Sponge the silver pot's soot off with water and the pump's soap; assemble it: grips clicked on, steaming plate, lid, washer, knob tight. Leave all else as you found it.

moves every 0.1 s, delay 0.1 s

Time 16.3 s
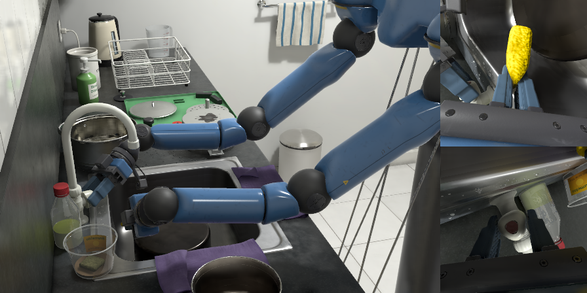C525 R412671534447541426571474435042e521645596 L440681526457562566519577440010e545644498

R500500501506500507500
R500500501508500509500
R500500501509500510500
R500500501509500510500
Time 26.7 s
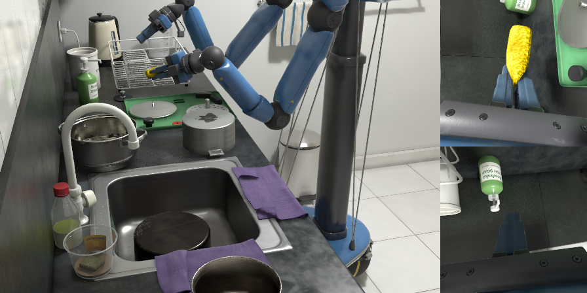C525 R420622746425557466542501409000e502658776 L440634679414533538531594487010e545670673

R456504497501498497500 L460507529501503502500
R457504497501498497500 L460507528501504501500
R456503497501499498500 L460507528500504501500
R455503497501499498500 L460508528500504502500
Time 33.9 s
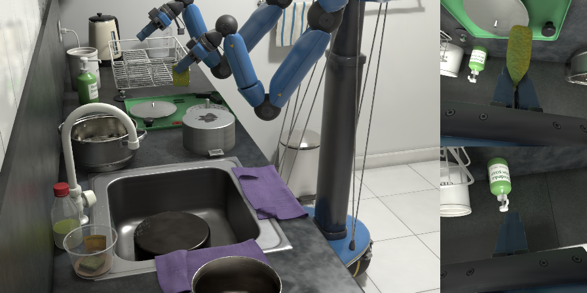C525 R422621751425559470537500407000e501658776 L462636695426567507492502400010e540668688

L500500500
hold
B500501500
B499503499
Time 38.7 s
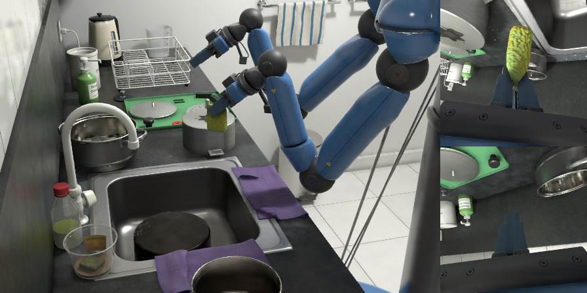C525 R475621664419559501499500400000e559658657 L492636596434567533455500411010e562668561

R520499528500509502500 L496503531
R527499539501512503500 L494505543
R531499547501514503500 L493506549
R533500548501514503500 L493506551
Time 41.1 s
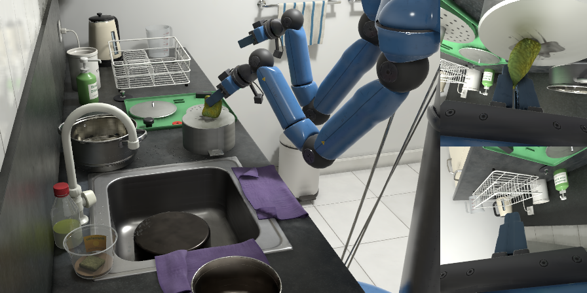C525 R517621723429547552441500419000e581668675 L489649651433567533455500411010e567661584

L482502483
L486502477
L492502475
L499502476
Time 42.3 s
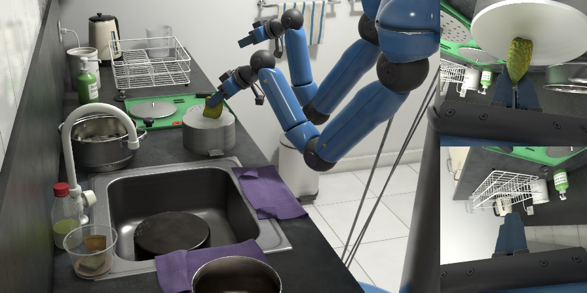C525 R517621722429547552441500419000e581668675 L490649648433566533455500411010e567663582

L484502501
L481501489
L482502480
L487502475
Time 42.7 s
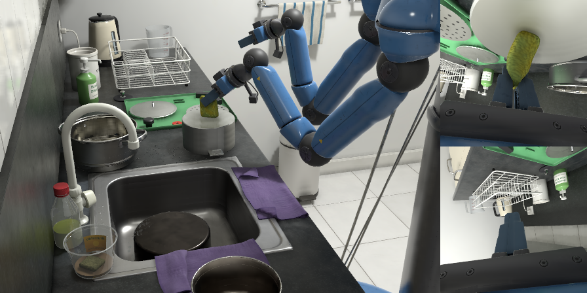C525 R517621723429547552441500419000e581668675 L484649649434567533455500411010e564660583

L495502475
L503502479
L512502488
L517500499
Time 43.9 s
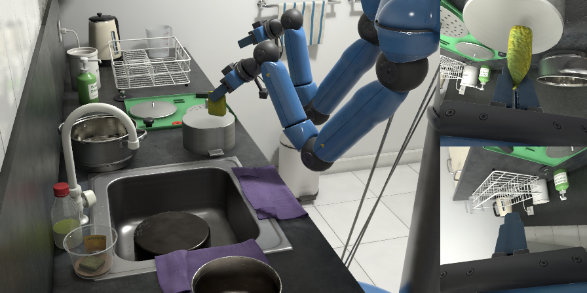C525 R517621723429547552441500419000e581668675 L493640636434567533455500411010e566663580

L506496466
L504498478
L502500490
L501500497
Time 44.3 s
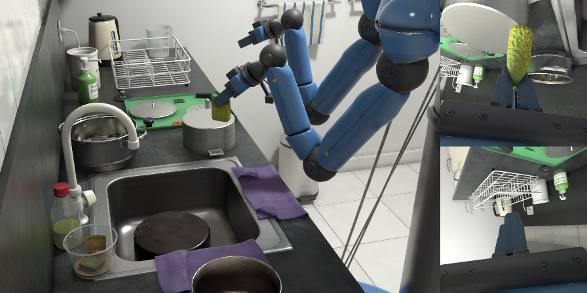C525 R517621722429547552441500419000e581668675 L495638621434567533455500411010e566667573

hold
hold
L495499492
L490497483
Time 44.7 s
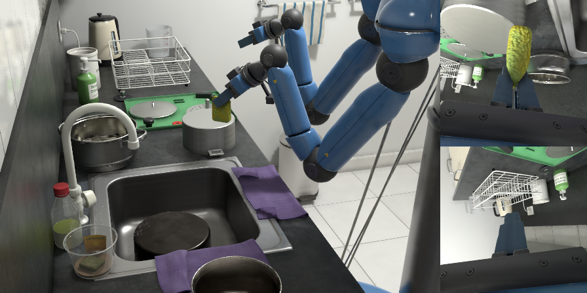C525 R517621723429547552441500419000e581668675 L495638620434567533455500411010e566667572

L483494469
L477492458
L474491451
L473490449
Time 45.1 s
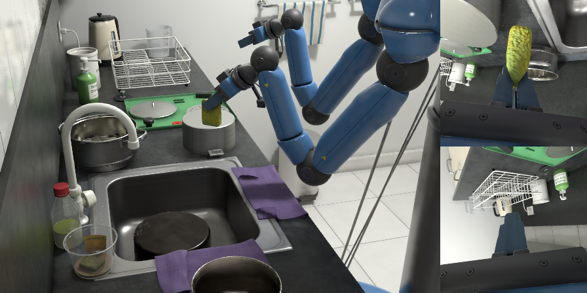C525 R517621723429547552441500419000e581668675 L487636605434567533455500411010e561666567

L472490448
L474491448
L478493447
L484495445
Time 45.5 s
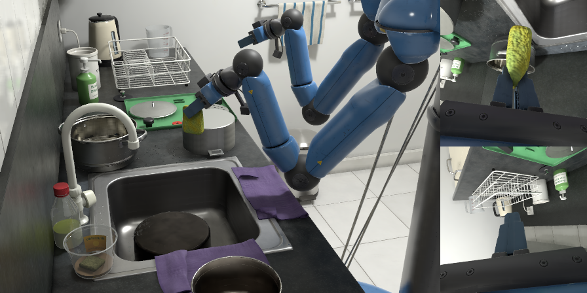C525 R517621723429547552441500419000e581668675 L475632582434567533455500411010e551663555

L490496443
L495498442
L497500441
L497500441
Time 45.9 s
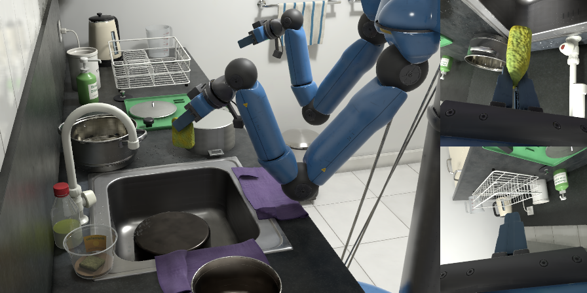C525 R517621722429547552441500419000e581668675 L470631556434567533455500411010e547662540

L497500441
L497500442
L494500443
L490501444
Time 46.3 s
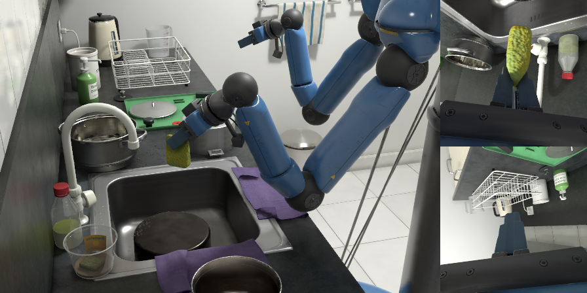C525 R517621722429547552441500419000e581668675 L468631530434567533455500411010e547660525

L482505447
L473508451500500500500
L466509455
L463510457500500501500
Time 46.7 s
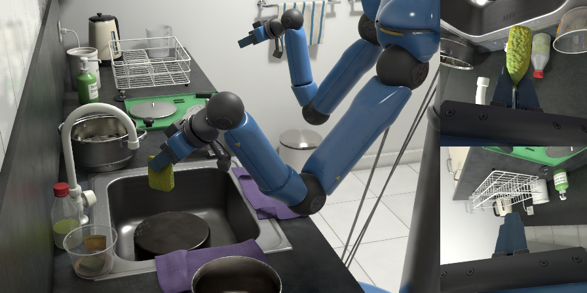C525 R517621722429547552441500419000e581668675 L459633507434567534454500411010e545655513

L463511459499501501500
L466510462
L475507472
L484504482
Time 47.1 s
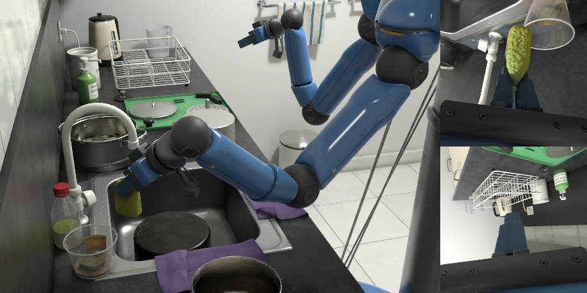C525 R517621722429547552441500419000e581668675 L443638489434567535453500412010e539644504

L492501492
L498500499500500500500
hold
hold
hold
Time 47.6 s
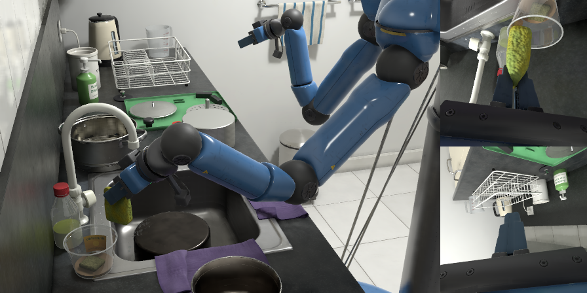C525 R517621723429547552441500419000e581668675 L440639486434567535453500412010e537641502

hold
L500499501
L500499502
hold
L500500500
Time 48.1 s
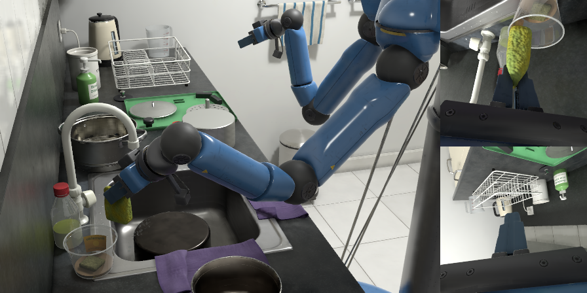C525 R517621722429547552441500419000e581668675 L440639487434567535453500412010e537641502

hold
hold
L494501499
L486502498
L474504496
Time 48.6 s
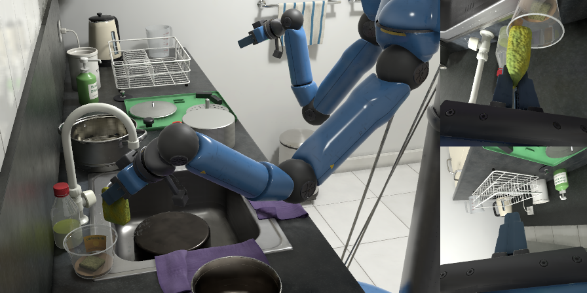C525 R517621722429547552441500419000e581668675 L438639486434567535453500412010e537640502

L467508495
L469513495
L476518496
L487523497
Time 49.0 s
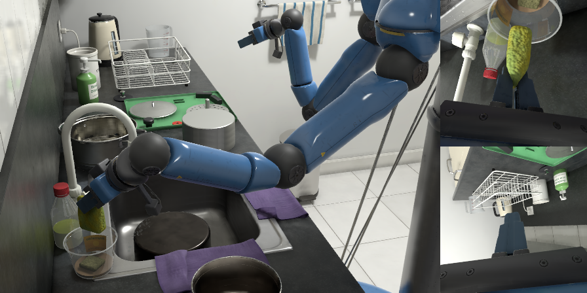C525 R517621722429547552441500419000e581668675 L425644485435567535453500412010e531630501

L496527498
L500528499
L501526500
L500521500
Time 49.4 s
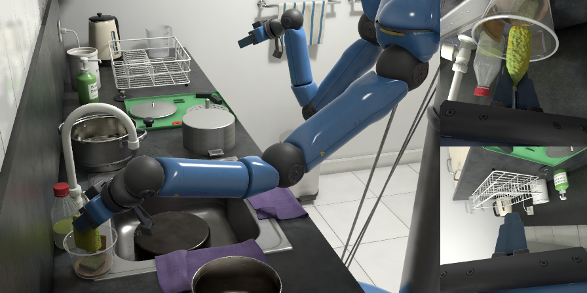C525 R517621722429547552441500419000e581668675 L423656484434567535453500412010e530630502

L500515500
L501510500
L501507500500500500532
hold
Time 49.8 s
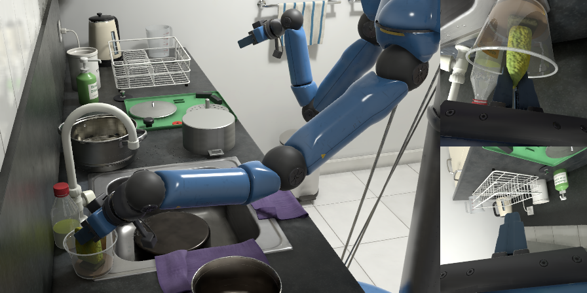C525 R517621722429547552441500419000e581668675 L423662484434567535453500412010e531632502

hold
hold
hold
hold
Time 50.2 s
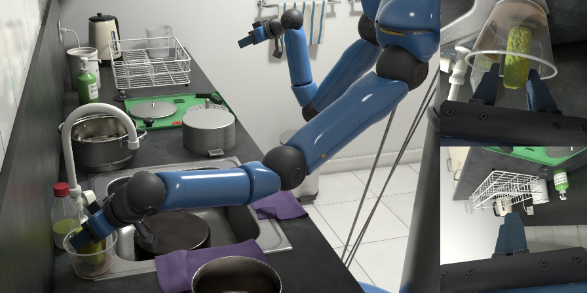C525 R517621722429547552441500419000e581668675 L423663484434567535453500412042e531632502

hold
L502495499
L504490498
L507483497
L510477496
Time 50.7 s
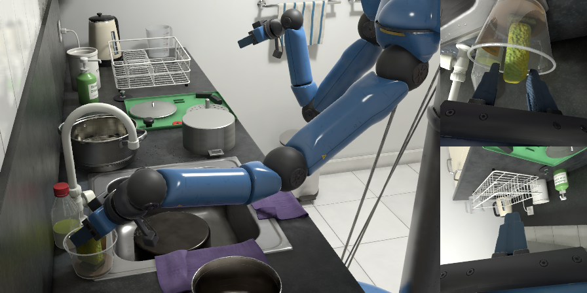C525 R517621722429547552441500419000e581668675 L424660483434567535453500412042e531632502

L514473497
L518473501500499500533
L526475508500497501500
L535478516501496501500
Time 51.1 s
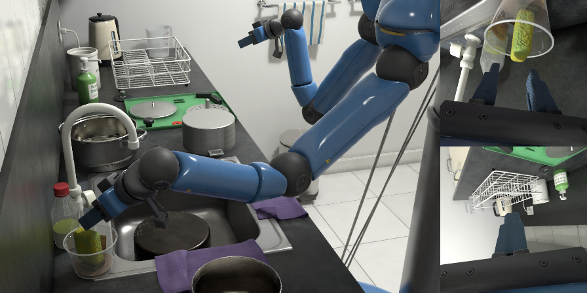C525 R517621722429547552441500419000e581668675 L431648483433567534455499411043e534635501

L542479522501495502500
L546479526501495502500
L547480528501495502500
L546480528501494502500
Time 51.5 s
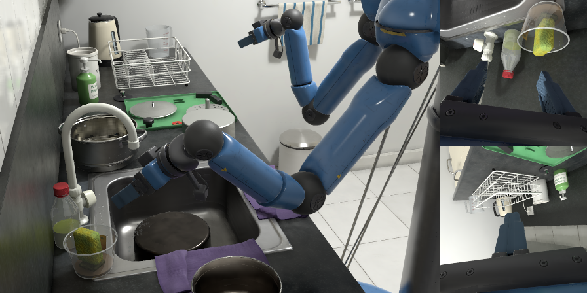C525 R517621722429547552441500419000e581668675 L450638493429564528462499407075e544650507

L544481526502495501500
L541483524502496501500
L531487518501496501500
L519492512
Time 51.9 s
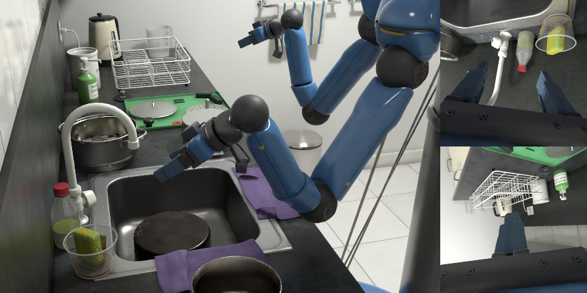C525 R517621723429547552441500419000e581668675 L469631503425562523470499405075e552659512

L509496506
L502499502500500500500
hold
hold
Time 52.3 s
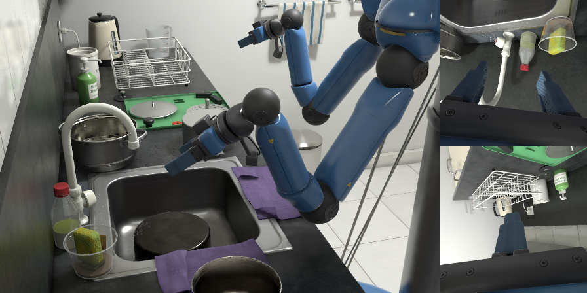C525 R517621722429547552441500419000e581668675 L473629506424562522472500404075e553661513

hold
R500500500
hold
Re506499496 Le504498502
Re509497494 Le506496503
R501501500e510497493 Le507496504
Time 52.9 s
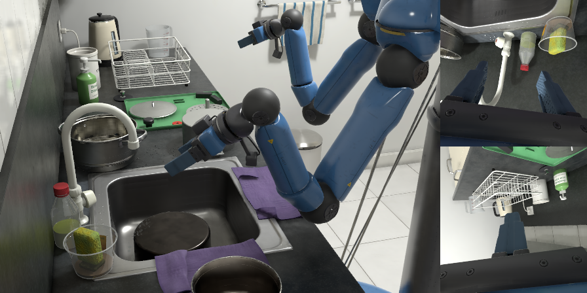C525 R517621722429547552441500419000e582667674 L473629506424562522472500404075e554661514

Re510497493 L501501500e507496504
Re511495492 Le508495504
Re512493491 Le509493505
Re514492490 L500501500e510492506
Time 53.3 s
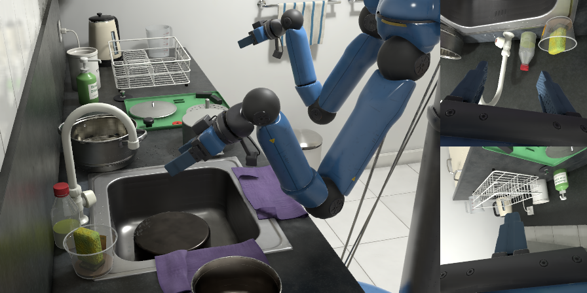C525 R517621723429547552441500419000e586665671 L473629506424562522472500404075e557658515

Re515491489 Le511491506
Re516490488 Le512490506
Re517489488 Le512489507
Re517487487 Le512488507
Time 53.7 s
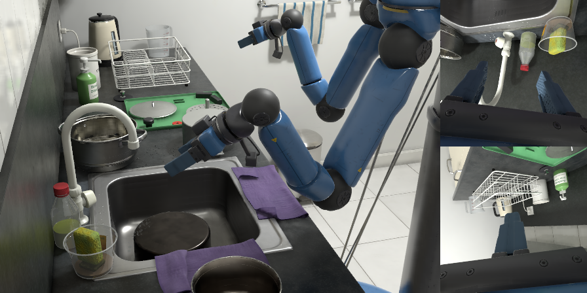C525 R517621723429547552441500419000e592661667 L473629506425562522471500404075e561654518

Re517486487 Le513487507
Re517485488 Le512486507
Re516485488 Le512486507
Re516484489 Le512486507
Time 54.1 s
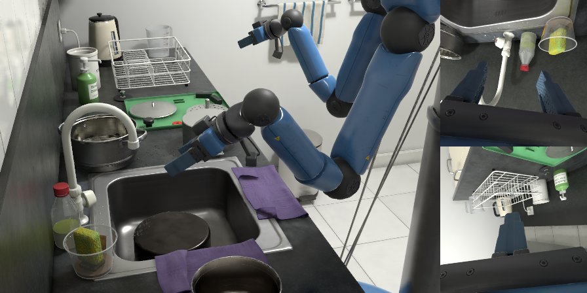C525 R517621723429547552441500419000e599655661 L473629506424562522472500404075e567648521

Re515483489 Le511485506
Re515483489 Le511485506
Re514483490 Le510485506
Re513482491 Le510485506
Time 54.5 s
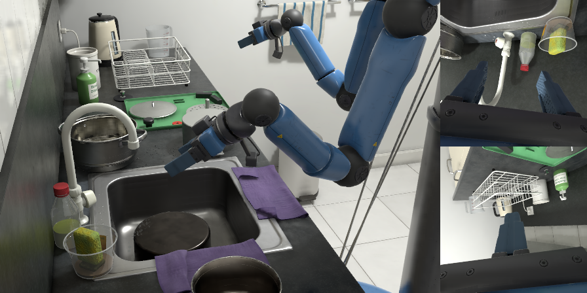C525 R517621723429547552441500419000e606647656 L473629505424562522472500404075e572642524

Re512482491 Le510484505
Re512481491 Le509484505
Re511481492 Le509483505
Re511481492 Le509483505
